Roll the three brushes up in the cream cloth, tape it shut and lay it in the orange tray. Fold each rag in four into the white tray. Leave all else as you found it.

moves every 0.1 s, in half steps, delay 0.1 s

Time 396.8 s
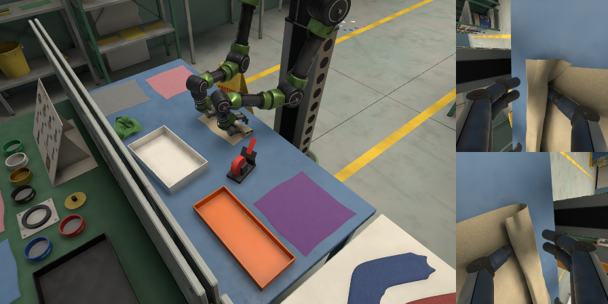C546 R484723546557568547558427535034t500474646i512525647m488525647e510685597 L512723511556568547445573460039t500528646i512473647m488473647e569687525

R492498517498500501500t500499500i500501500m500501500 L517498482
R492498517498500501500t500499500i500502500m500502500 L519498481498500501500t500501500
R490498518i500501500m500501500 L520498483
R491498515t500499500i500502500m500501500 L518500484498502501500
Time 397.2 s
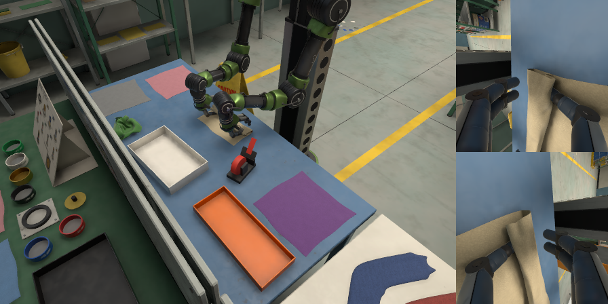C546 R482723548556568546559427536037t500472646i512526647m488526647e510686599 L515723508556569547445573460041t500529646i512472647m488472647e570687525

R492498514498500501500i500501500m500501500 L516500485
R493498511 L513500487499500503500
R496498509 L508498490
R497498507
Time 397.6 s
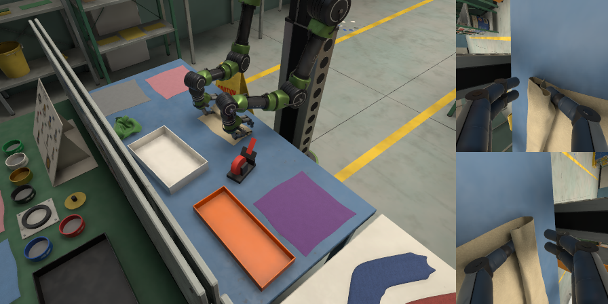C546 R481723550556569546559428536039t500471646i512528647m488527647e511686600 L517723505556569546444572460041t500530646i512472647m488472647e572688525

L503498498
hold
hold
hold
